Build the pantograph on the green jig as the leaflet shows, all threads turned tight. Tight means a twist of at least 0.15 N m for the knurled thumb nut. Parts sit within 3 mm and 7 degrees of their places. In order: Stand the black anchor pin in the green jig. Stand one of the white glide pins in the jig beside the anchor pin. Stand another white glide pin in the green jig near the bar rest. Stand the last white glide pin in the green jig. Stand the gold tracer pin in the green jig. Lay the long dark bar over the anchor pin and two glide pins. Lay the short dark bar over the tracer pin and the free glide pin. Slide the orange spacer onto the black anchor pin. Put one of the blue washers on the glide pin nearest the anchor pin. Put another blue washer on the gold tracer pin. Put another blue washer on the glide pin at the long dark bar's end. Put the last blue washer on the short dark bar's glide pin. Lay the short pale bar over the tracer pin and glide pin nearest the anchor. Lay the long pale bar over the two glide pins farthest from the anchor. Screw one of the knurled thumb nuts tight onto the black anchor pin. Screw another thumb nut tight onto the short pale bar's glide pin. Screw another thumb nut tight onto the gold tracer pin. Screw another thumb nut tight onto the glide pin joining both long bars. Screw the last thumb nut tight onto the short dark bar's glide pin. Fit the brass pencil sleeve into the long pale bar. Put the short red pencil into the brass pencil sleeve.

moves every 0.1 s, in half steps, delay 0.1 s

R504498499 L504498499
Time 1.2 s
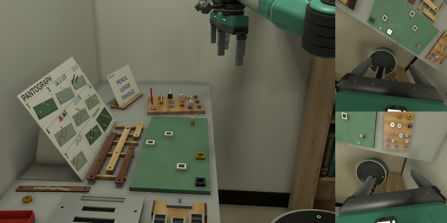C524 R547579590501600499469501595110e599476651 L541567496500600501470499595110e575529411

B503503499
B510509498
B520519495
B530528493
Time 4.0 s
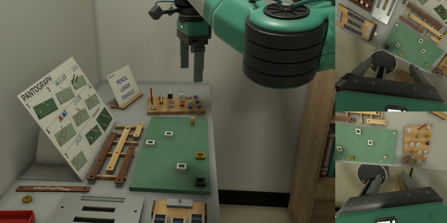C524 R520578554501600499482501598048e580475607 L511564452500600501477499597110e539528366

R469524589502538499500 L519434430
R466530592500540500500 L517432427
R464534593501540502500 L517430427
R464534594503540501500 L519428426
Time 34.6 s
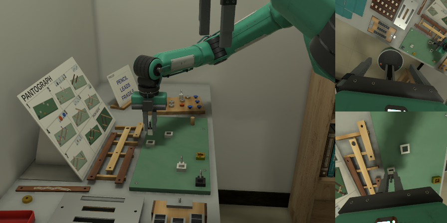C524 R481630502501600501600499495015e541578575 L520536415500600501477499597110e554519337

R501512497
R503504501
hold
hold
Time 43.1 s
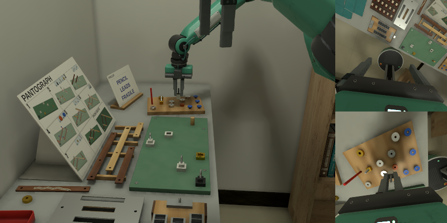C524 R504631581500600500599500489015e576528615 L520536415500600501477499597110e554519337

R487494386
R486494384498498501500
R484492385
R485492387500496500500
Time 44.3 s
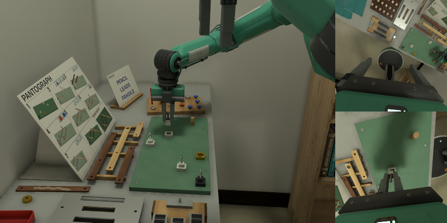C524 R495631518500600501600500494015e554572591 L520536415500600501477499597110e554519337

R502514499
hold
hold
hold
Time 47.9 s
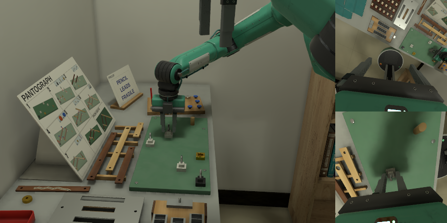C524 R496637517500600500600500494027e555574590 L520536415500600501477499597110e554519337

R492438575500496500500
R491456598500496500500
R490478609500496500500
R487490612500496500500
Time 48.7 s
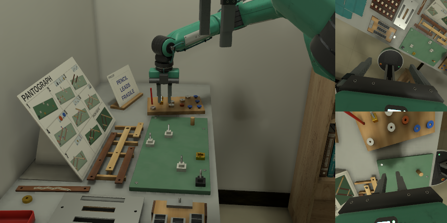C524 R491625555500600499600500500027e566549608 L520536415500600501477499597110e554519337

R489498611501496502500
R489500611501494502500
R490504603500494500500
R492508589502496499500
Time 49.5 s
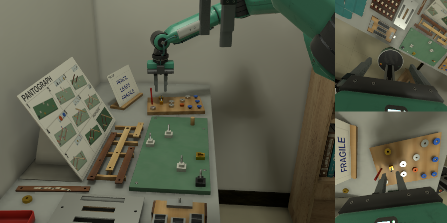C524 R486629593500600500600500506027e571540612 L520536415500600501477499597110e554519337

hold
hold
R504498499500498500500
hold
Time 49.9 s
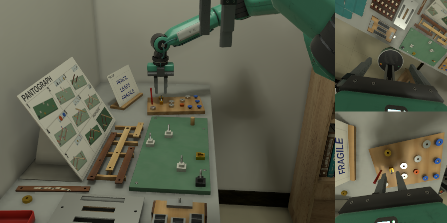C524 R486631593500600500600500506027e571541612 L520536415500600501477499597110e554519337

hold
hold
R502506499
R504520499
R504534499
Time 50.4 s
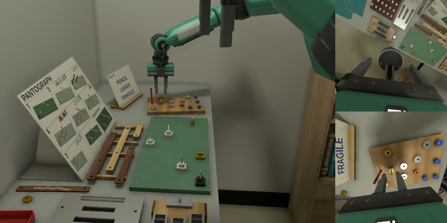C524 R486632593500600500600500507027e571541612 L520536415500600501477499597110e554519337

R502536499
R502532499
R504524499
R504514499
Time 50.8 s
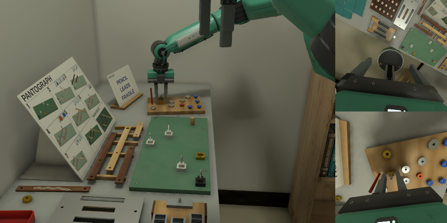C524 R486639593501600500600499507027e570546610 L520536415500600501477499597110e554519337

R501506497
hold
R502498499
hold
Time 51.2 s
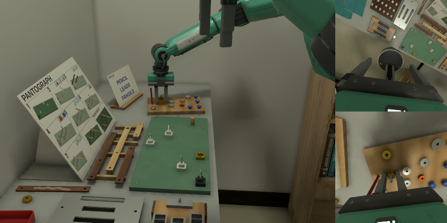C524 R486642593500600500600500507027e570547610 L520536415500600501477499597110e554519337

hold
hold
R501498497500500500473
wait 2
R504496499
R504484499
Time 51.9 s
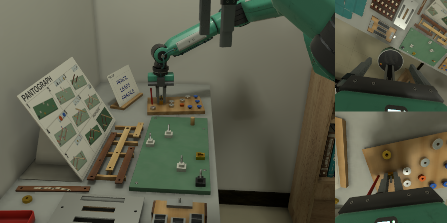C524 R486642593501600500600499507015e570547610 L520536415500600501477499597110e554519337

R502466499
R506452481
R517452450501502502500
R524462422
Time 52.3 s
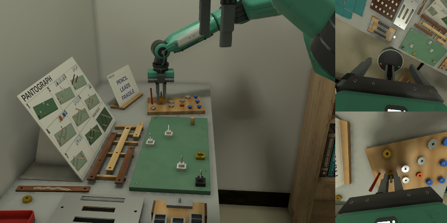C524 R486637592501600500600499507015e570544611 L520536415500600500477499597110e554519337

R531476405500504500500
R532488396
R534494395497504499500
R532494396
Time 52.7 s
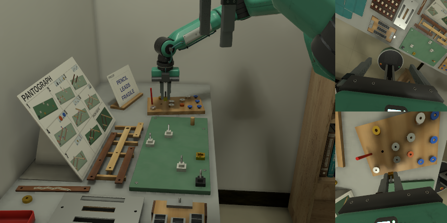C524 R493631571500600501600500504015e571543611 L520536415500600501477499597110e554519337

R534494395498502501500
R534494395500504500500
R534494395500504500500
R534494394
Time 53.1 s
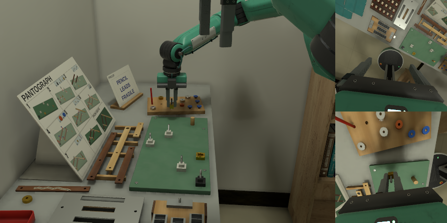C524 R499630552500600500600500502015e569548609 L520536415500600500477499597110e554519337

R532494394500502500500
R532496396500504500500
R534496395
R534494395498504501500
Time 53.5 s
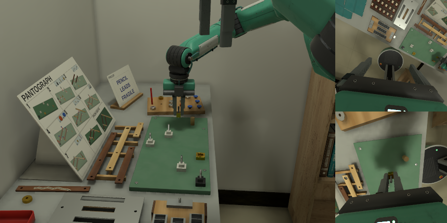C524 R507629528500600500600500499015e562563601 L520536415500600500477499597110e554519337

R536494395
R534494395499504498500
R534496394
R532496396500502500500
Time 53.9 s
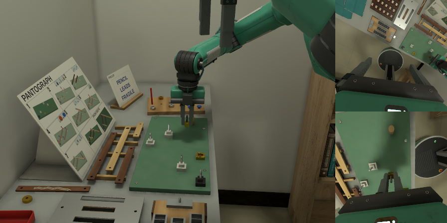C524 R513628509500600500600500497015e557573592 L520536415500600500477499597110e554519337

R533498398500502500500
R532502407500504500500
R527508419
R519516443
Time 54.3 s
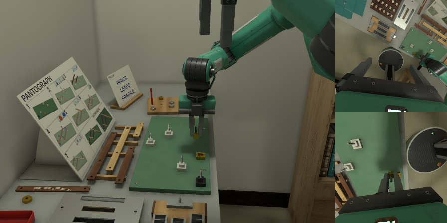C524 R520629486500600500600500495015e549587573 L520536415500600501477499597110e554519337

R511524471
R506522492
R504512501
R501504502
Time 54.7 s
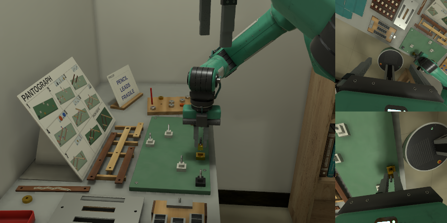C524 R522633481500600500600500495015e549590569 L520536415500600501477499597110e554519337

R500500500
hold
hold
hold
hold
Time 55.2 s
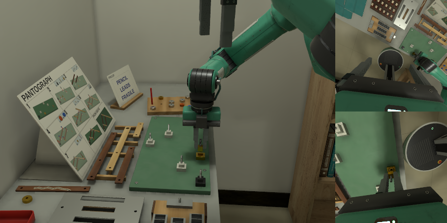C524 R522633481500600500600500495015e549590570 L520536415500600501477499597110e554519337

R503500501
R505504503500502500500
R505508503
R504510501
R502508499
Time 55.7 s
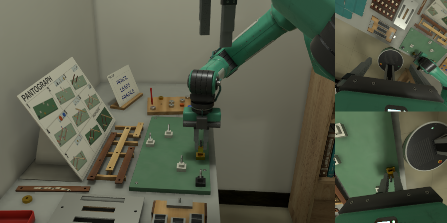C524 R522635481500600500600500494015e550590570 L520536415500600501477499597110e554519337

R502508499
R502508499
R502508499
R502508499
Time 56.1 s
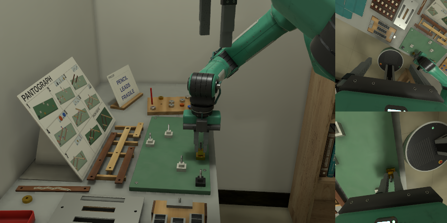C524 R522637481500600500600500494015e550591570 L520536415500600501477499597110e554519337

R503508501
R503508501
R502508499
R502506499
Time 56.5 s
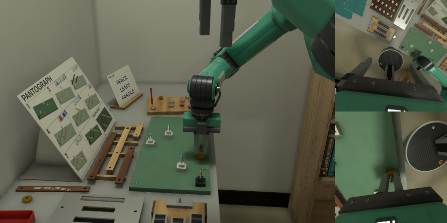C524 R522639481501600500600499494015e551591570 L520536415500600501477499597110e554519337

hold
R502498499
hold
hold
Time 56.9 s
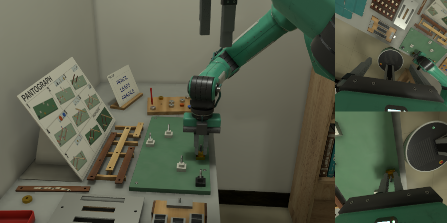C524 R522639481500600500600500494015e551591570 L520536415500600501477499597110e554519337

hold
hold
R502498499500500500516
hold
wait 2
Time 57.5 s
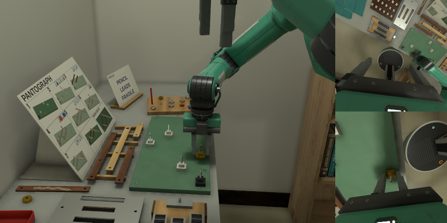C524 R522639481501600500600499494031e551591570 L520536415500600501477499597110e554519337

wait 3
R500486500
R500466500
R485446501
R464434500
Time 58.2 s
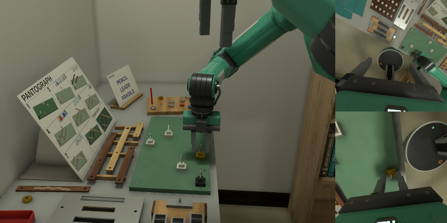C524 R522636481500600500600500494031e550590570 L520536415500600501477499597110e554519337

R437438500
R416458501
R401480502
R396494504
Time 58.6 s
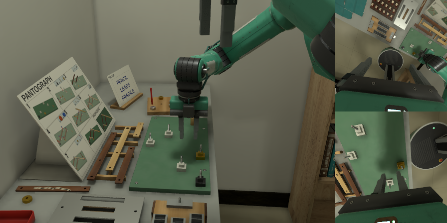C524 R507624481501600500600499494031e540584566 L520536415500600501477499597110e554519337

R398502503
R398506503501500502500
R398508505
R396508504
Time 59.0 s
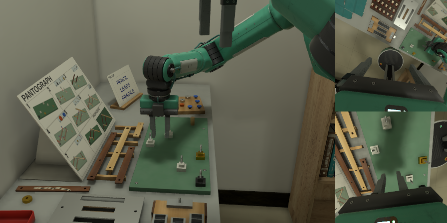C524 R488625481501600500600499494031e535582562 L520536415500600501477499597110e554519337

R398508503
R398508503
R400510504
R402512504
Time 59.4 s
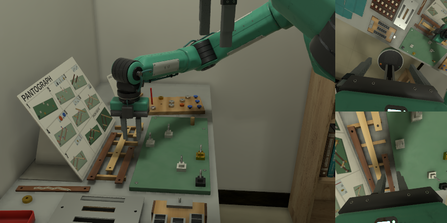C524 R466627482501600500600499494031e527577553 L520536415500600501477499597110e554519337

R410516503
R425520502
R452524502
R477526501
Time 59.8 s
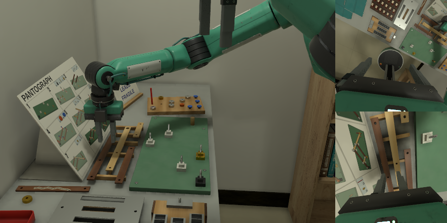C524 R446630482501600500600499494031e520573541 L520536415500600501477499597110e554519337

R496522501
R503510501
R504502501
hold
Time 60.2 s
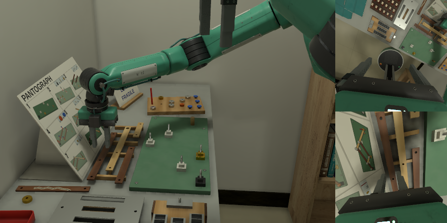C524 R443634482501600500600499494031e519573538 L520536415500600501477499597110e554519337

R502500499
hold
hold
hold
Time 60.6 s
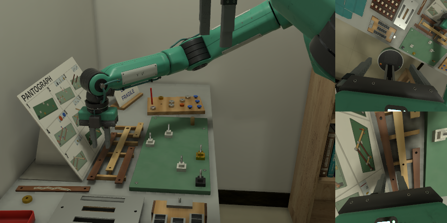C524 R443635482500600500600500494031e519573538 L520536415500600501477499597110e554519337

R504506499
R504518499500498500500
R504528499
R504530499
R504526499
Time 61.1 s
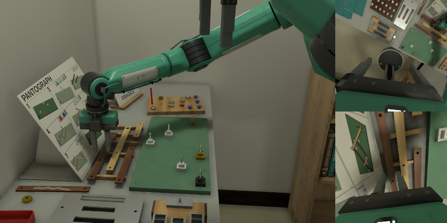C524 R443638482501600500600499495031e519574537 L520536415500600501477499597110e554519337

R502518499
R503510501
R502504499
R502500499
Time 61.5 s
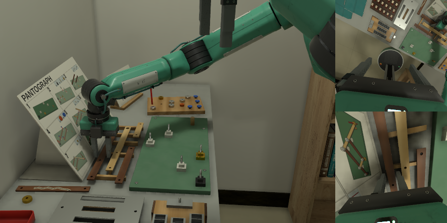C524 R443643482501600500600499495031e520575535 L520536415500600501477499597110e554519337

hold
hold
R503498501501500502469
hold
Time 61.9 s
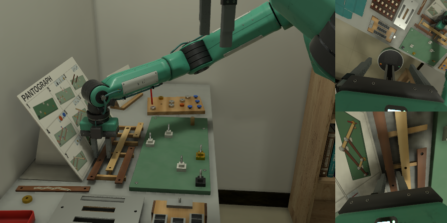C524 R443644482500600500600500495021e520575535 L520536415500600501477499597110e554519337

hold
hold
R504494499
R504476499
R509452497500496500500
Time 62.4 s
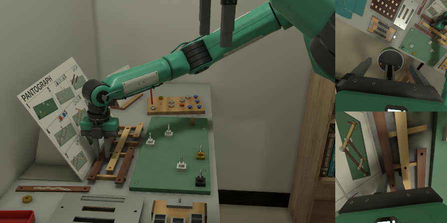C524 R444642482500600500600500495021e520575536 L520536415500600501477499597110e554519337

R528430495500490500500
R551422489500484500500
R577434484499476498500
R595454481499470498500
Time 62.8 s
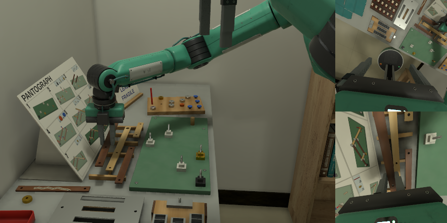C524 R451629480499600500600501504021e520573543 L520536415500600501477499597110e554519337

R605472479499466498500
R611484477499464498500
R612490477499464498500
R610494475499464498500
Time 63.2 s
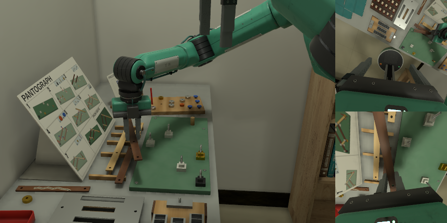C524 R475624476499600500595501531021e526575555 L520536415500600501477499597110e554519337

R610496475501464497500
R609500478501466497500
R593506481499470498500
R575512485499476498500
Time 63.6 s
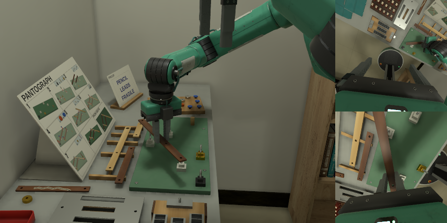C524 R496624472500600500585500553021e530577560 L520536415500600501477499597110e554519337

R545520491500486500500
R520524495500494500500
R506518498
R504508499
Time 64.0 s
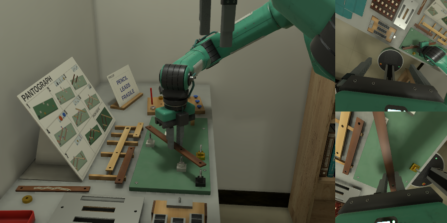C524 R502628471500600500581500558021e531578560 L520536415500600501477499597110e554519337

hold
hold
hold
hold
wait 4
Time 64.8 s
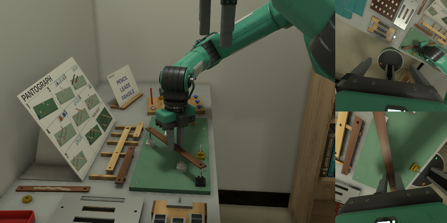C524 R502629471500600500581500558021e531579560 L520536415500600501477499597110e554519337

hold
R502500499
R502502499500498500500
R504506501
R504508501
R503510501
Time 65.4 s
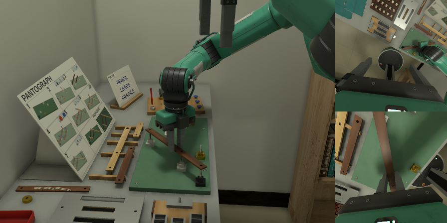C524 R503630471500600500581500559021e532579560 L520536415500600501477499597110e554519337

R502510499
R502510499
R502510499
R502510499
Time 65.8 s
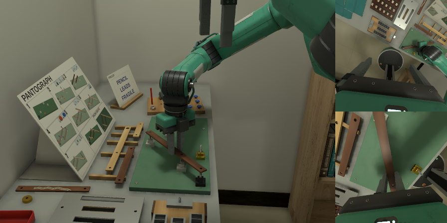C524 R502633471500600500581500559021e532580560 L520536415500600501477499597110e554519337

R503510501
R503510501
R503510501
R502508499
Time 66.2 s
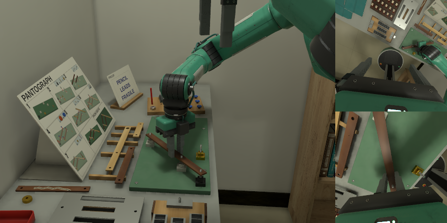C524 R502635471500600500581500559021e533580560 L520536415500600501477499597110e554519337

R502508499
R502510499
R502510499
R502506499
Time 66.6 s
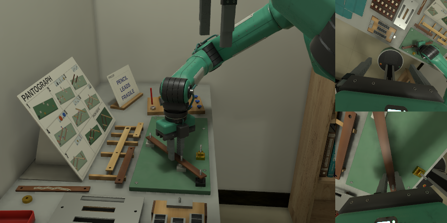C524 R502637471500600500581500559021e533581560 L520536415500600501477499597110e554519337

hold
hold
hold
R503498501500500500510
hold
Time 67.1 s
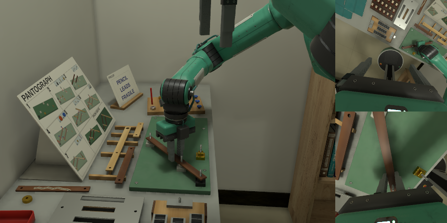C524 R502638471500600500581500559021e533581560 L520536415500600501477499597110e554519337

hold
hold
hold
R495486497500504500500
R487470498500508500500
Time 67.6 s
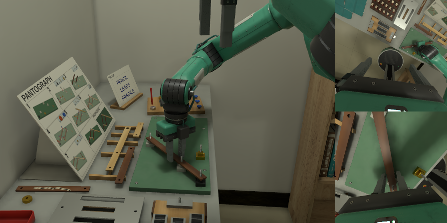C524 R503638471500600500581500559031e533581560 L520536415500600501477499597110e554519337

R468464494500516500500
R447472493500526500500
R431480490500534500500
R427484489500538500500
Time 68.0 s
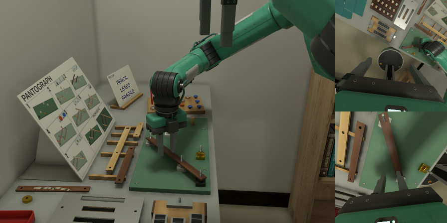C524 R492631469500600500590500544031e529579555 L520536415500600501477499597110e554519337

R427488489501538502500
R427490489499538503500
R427494491501538502500
R427496491501536502500
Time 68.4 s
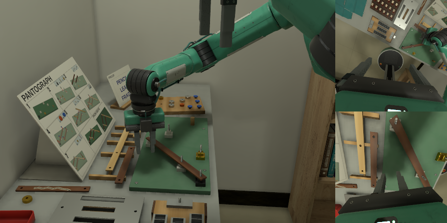C524 R478630467500600500598500520031e526578549 L520536415500600501477499597110e554519337

R435500490501532502500
R444506491498528501500
R463514496498520501500
R482522498501510502500
